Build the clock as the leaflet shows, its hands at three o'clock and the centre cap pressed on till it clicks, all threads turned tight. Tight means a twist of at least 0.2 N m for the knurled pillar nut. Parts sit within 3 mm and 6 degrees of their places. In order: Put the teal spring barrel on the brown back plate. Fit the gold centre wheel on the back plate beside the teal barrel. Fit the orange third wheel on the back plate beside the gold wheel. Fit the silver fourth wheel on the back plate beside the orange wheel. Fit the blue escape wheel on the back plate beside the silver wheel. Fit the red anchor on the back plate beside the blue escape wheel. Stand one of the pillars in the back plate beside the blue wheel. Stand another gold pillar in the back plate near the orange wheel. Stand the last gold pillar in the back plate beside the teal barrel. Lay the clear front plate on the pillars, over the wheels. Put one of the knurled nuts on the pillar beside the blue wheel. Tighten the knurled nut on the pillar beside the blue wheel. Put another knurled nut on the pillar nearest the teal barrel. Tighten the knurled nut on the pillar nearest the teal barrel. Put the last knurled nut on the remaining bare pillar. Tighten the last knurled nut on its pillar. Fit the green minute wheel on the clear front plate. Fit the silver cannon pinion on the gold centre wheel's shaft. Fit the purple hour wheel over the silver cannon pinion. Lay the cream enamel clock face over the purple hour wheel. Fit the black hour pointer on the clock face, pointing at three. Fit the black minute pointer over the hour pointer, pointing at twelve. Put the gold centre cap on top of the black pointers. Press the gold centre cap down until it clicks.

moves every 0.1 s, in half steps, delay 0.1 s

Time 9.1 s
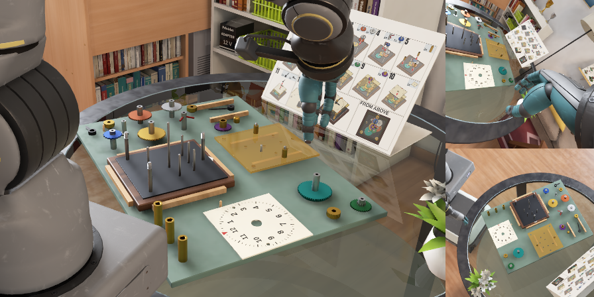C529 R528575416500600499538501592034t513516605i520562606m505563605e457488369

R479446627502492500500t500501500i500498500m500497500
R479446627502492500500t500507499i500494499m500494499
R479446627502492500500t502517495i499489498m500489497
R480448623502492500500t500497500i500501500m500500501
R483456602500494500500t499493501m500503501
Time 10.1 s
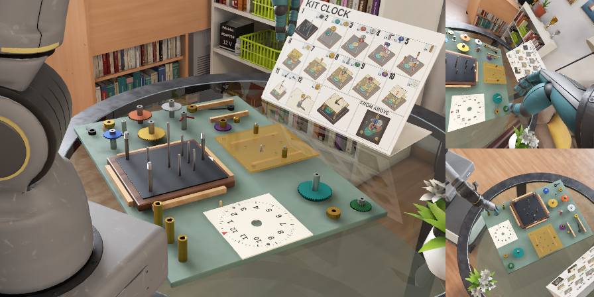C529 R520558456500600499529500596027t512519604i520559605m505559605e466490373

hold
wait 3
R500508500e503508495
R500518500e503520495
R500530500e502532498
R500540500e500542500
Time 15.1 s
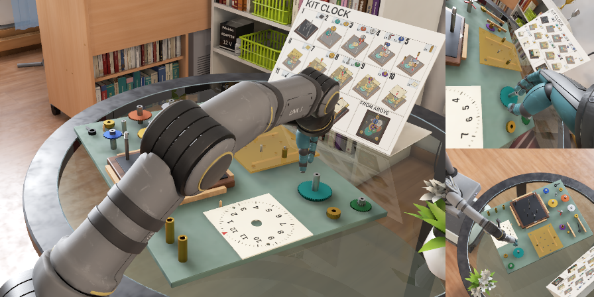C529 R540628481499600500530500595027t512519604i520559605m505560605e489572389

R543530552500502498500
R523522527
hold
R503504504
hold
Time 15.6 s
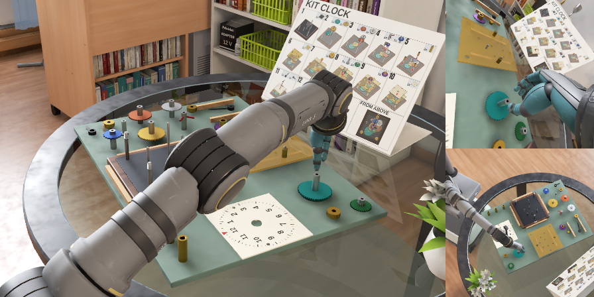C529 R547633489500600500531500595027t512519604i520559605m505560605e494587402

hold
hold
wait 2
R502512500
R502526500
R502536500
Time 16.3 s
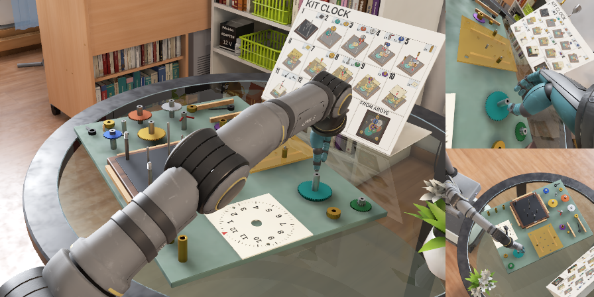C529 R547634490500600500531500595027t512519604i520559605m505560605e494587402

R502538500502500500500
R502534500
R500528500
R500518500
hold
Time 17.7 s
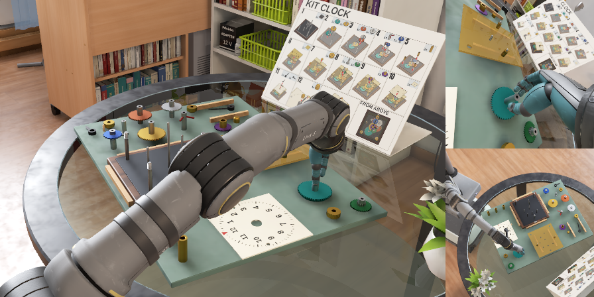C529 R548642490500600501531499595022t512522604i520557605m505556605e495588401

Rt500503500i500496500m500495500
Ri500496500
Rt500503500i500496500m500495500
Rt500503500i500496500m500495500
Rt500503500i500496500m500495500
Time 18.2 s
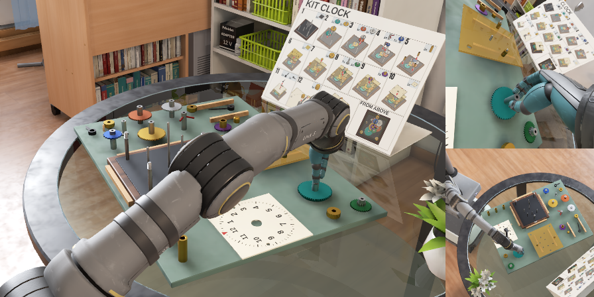C529 R548642490500600501531499595012t513525604i520551605m505550605e495588401

Rt500499500i500496500m500495500
Rt500499500i500498500m500499500
Rt501504499i500499499m500499499
Rt501509498i499497499m500497498
Rt501511497i499496498m500495497
R500496500i499495498
R500488500t501510497i499494498m499495498
R500478500
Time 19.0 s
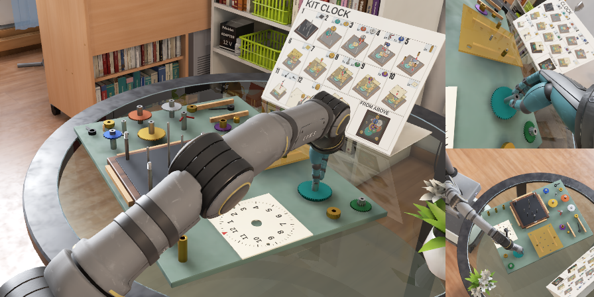C529 R548642490500600501531499595006t513528604i520548605m505545605e495588401

R500468500
R500458500
R500448500
R488440502
R464438504
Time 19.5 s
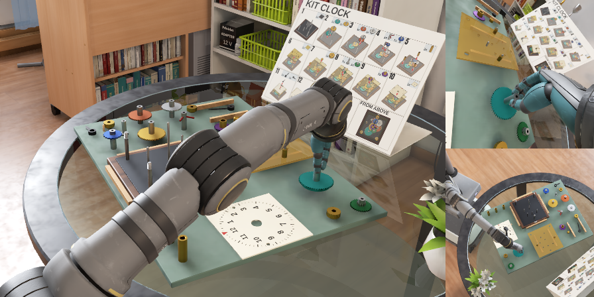C529 R547634490500600501531499595005t513528604i520548605m505544605e494587402

R431440510
R401444514
R381450518
R371454517
R367456518
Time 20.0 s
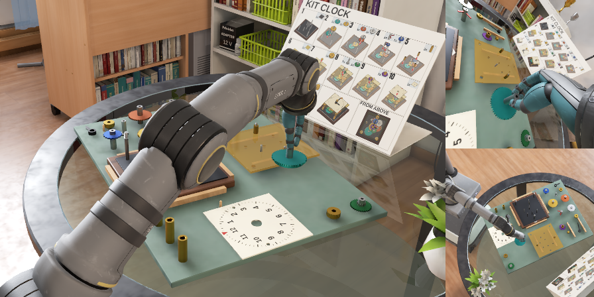C529 R528623493500600501531499595005t513528604i520548605m505544605e484573398

R367456518
R367454520t500510497i499493497m500498499
R367454520
R367454520
R369454518
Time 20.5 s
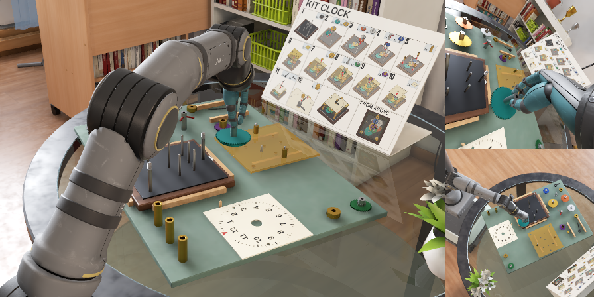C529 R503615496500600501531499595005t512528604i520548605m505544605e472565396

R367460518
R365470518
R366484520
R367496520
R387520517
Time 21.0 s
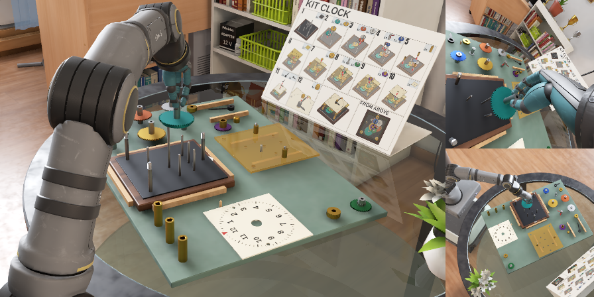C529 R472609501500600501532499595005t512528604i520548605m505545605e460561396

R423548511e486504512
R461568507
R486572502
R496554499
R500530498
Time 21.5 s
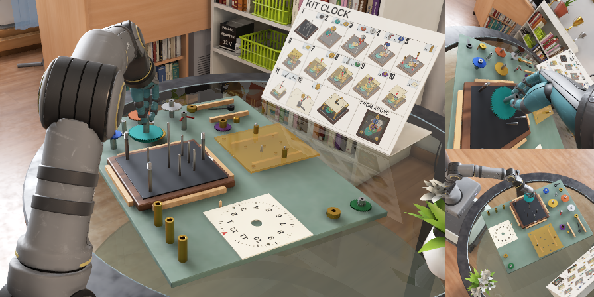C529 R461620502500600501532499595005t512528604i520547605m505545605e458562398

hold
hold
hold
hold
hold
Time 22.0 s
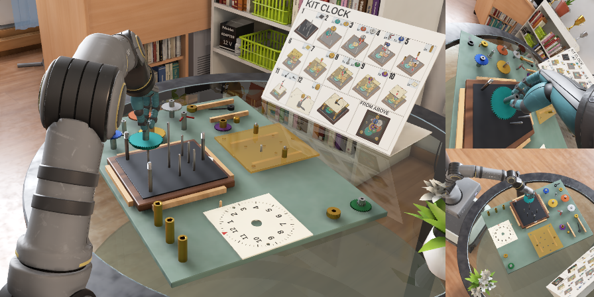C529 R461622502500600501531499595005t512528604i520547605m505545605e458562399

hold
hold
hold
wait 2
R502496500
hold
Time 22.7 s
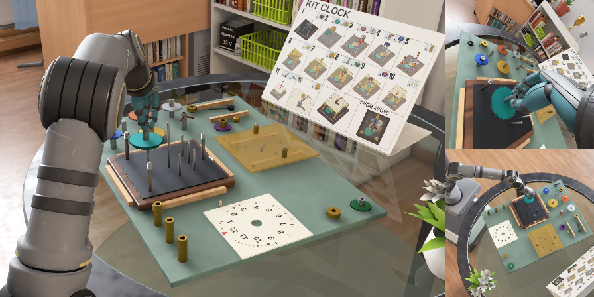C529 R461622502500600501531499595005t512528604i520547605m505545605e458562399

hold
R506506497
R506514497
R506522497
R504524497
R500528498
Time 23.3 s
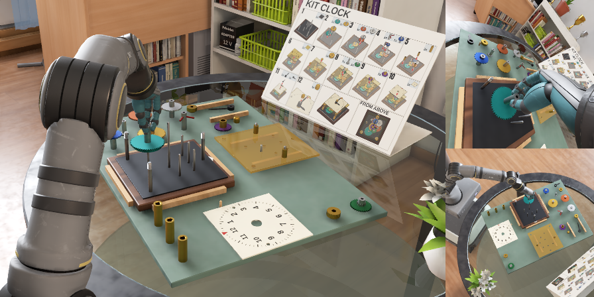C529 R462625502500600501531499595005t512528604i520547605m505545605e458562399

R500534498
R500544498t502510497i498493498
R500550500
R500546500
R500536500
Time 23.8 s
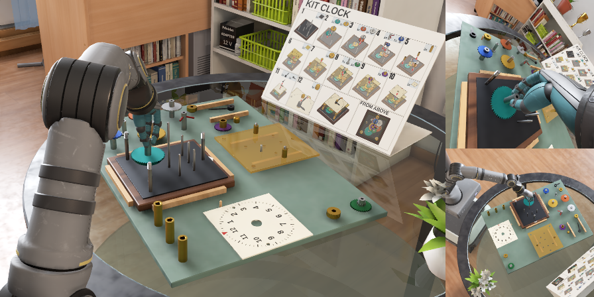C529 R462632502500600501531499595005t512529604i520548605m505545605e458563400

R502520498
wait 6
R502500500t501505499i499496499m500499500
Rt500499500i500499500m500499500
Ri500501500m500501500
Rt500499500i500502500m500502500
Rt500498500i500503500m500503500
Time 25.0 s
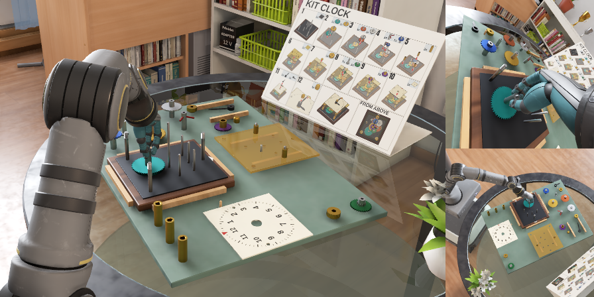C529 R462637502500600501531499595009t512527604i520550606m505546605e458564402

Rt500497500i500503500m500503500
Rt500491500i500509499m500512500
Rt500493500m500512500
Rt500496500
Rm501504500
hold
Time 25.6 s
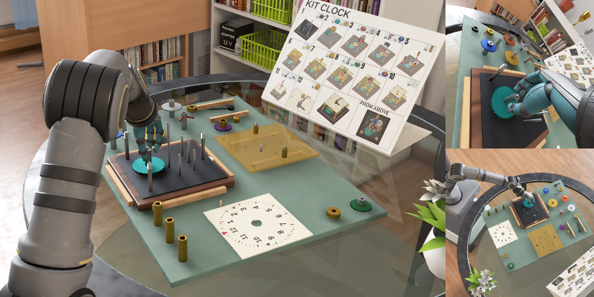C529 R462637502500600501531499595026t512519604i520558605m505558605e458564402

hold
R500488500
R500470500
R500448500
R500428500
R502416500
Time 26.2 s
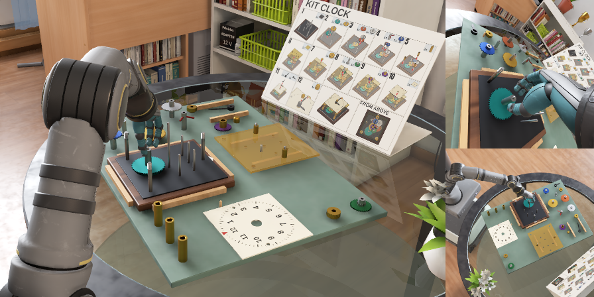C529 R462634502500600501531499595027t512519604i520559605m506559605e458563401

R502410500
R502418500
R502434500
R502454500
hold
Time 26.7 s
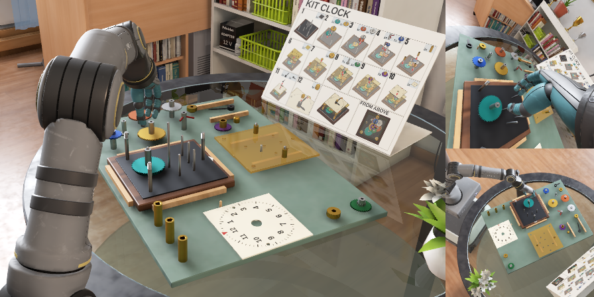C529 R462617502500600501531499595027t512519604i520559605m506559605e458561398

R502490500
hold
hold
hold
B500501499
B500505496
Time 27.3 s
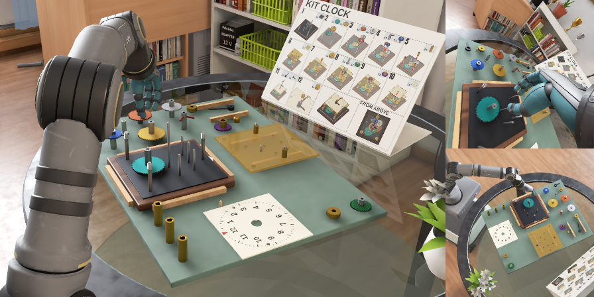C529 R462614502500600501531499595027t512519604i520559605m506559605e457561397

R500500500 B500512491
B500519486
B500526481
B500532477
B501538472
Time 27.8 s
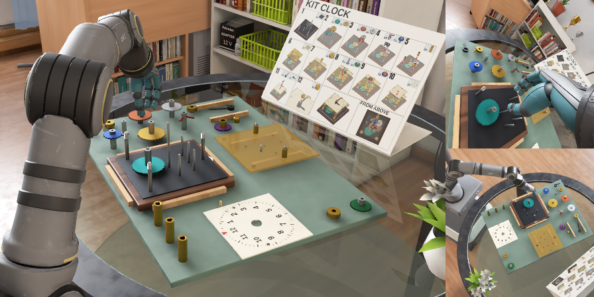C529 R461614505500600501536499593027t512519604i520559605m506559605e451561401

B501543468
B502549463
B502554460
B502559456
B502563453
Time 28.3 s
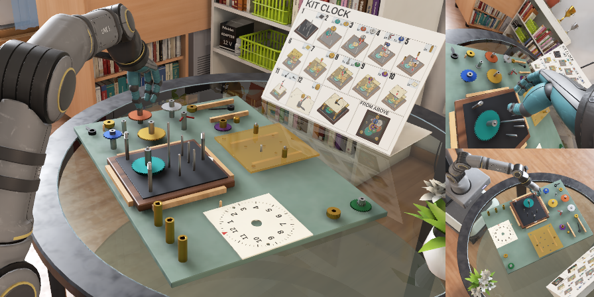C529 R459614512500600501546499589027t512519604i520559605m506559605e439561410

B502567450
B503570448
B503573446
B503575445
B503576443
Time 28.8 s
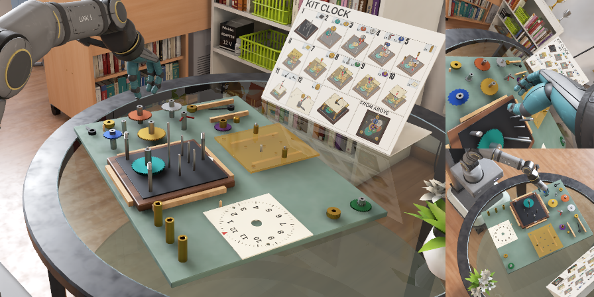C529 R458614527500600501563499578027t512519604i520559605m506559605e416561433

B504577442
B504578442
B503578442
B503577443
B503575444
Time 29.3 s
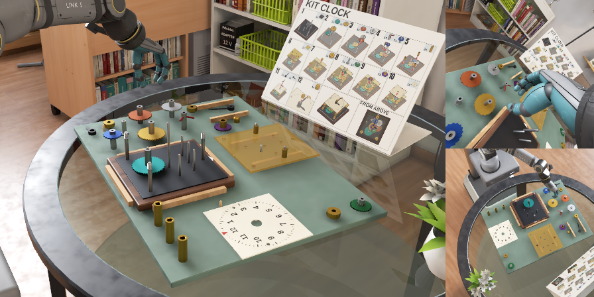C529 R460614541501600501577499563027t512519604i520559605m506559605e399561458

B504574445
B503571447
B503568449
B502565452
B502561455
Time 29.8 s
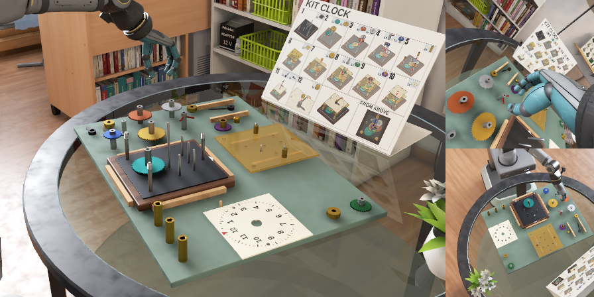C529 R464614554501600500588499548027t512519604i520559605m506559605e389561483

B502556458
B502551461
B501546465
B501541470
B500535475
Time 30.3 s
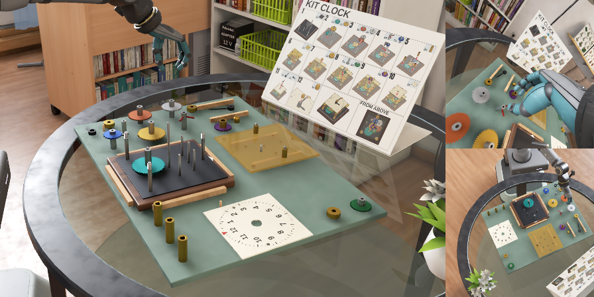C529 R469614563501600500594499535027t512519604i520559605m506559605e385561502

B500528479
B500522484
B500515489
B500509493
hold
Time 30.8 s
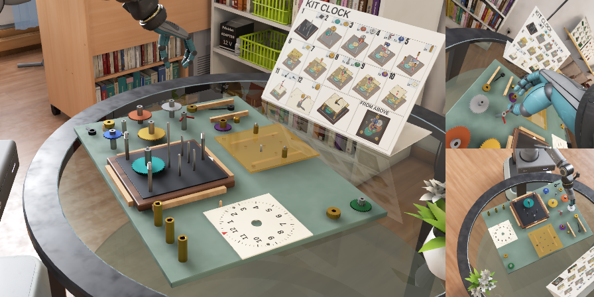C529 R472614566501600500596499529027t512519604i520559605m506559605e384561509

hold
hold
hold
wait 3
R488512480500502500500
R477526459500504500500
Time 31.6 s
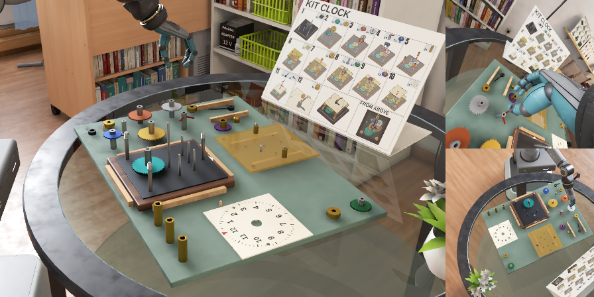C529 R472614566501600500596499529027t512519604i520559605m506559605e383561510

R462544431500508500500
R451556415500508502500
R445564404500510502500
R446564406498510502500
R457560424
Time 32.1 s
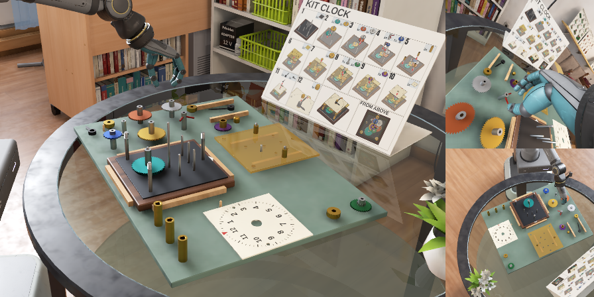C529 R464623553501600500597499524027t512519604i520559605m506559605e374556505

R471550450
R486534474500502502500
hold
hold
hold
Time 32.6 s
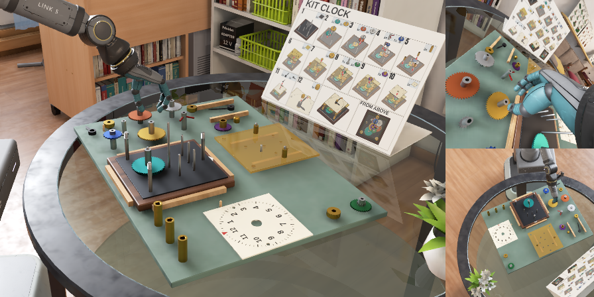C529 R458632543500600500598500521027t512519604i520559605m506559605e368554504

hold
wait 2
R500514500
R500528500500500498500
R500540500
R502540500
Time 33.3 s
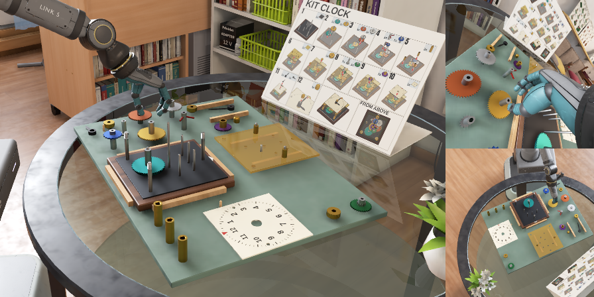C529 R458635543500600500598500521027t512519604i520559605m506559605e369555504

R500536500
R500530500
R500518498
hold
hold
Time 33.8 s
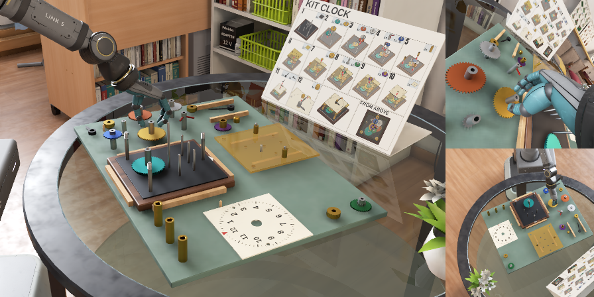C529 R458642543501600500598499521027t512519604i520559605m506559605e372556505

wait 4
Rt500505500i500496500m500495500
hold
Rt500505500m500495500
Rt500504500i500496500m500495500
Rt500504500m500495500
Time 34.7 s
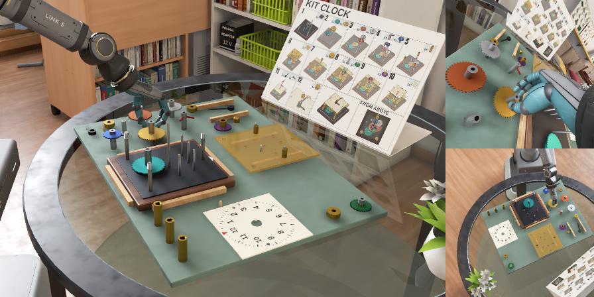C529 R458642543501600500598499521019t512524604i520556605m506555605e372556505

Rt500504500i500496500m500495500
Rt500504500i500496500m500495500
Rt500504500i500496500m500495500
Rt500499500i500496500m500499500
Ri500496500
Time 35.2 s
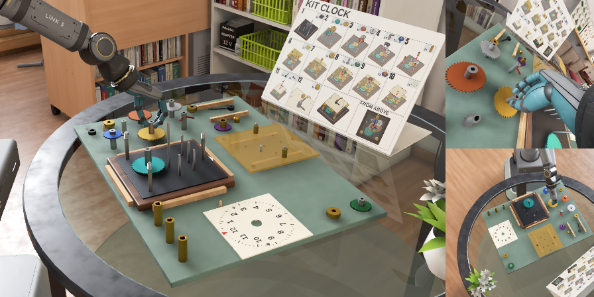C529 R458642543501600500598499521008t513528605i520550605m506548606e372556505

Rt500501499i499499500m500498499
Rt501507499m499496499
Rt501511497i499499499m499495498
R500500500i499498499
R500496500t500508498i499496499
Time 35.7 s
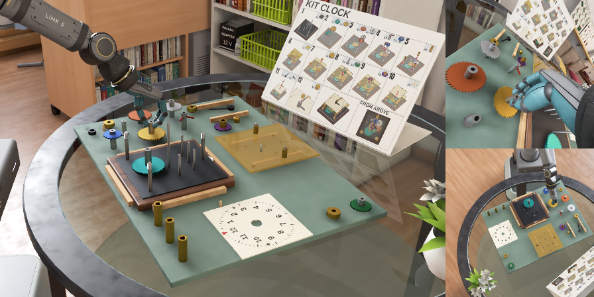C529 R458642543501600500598499521007t513529604i520549605m505547606e372556505

R502490500t500507498
R502480500
R502470500m500496498
R500460500
R500448500
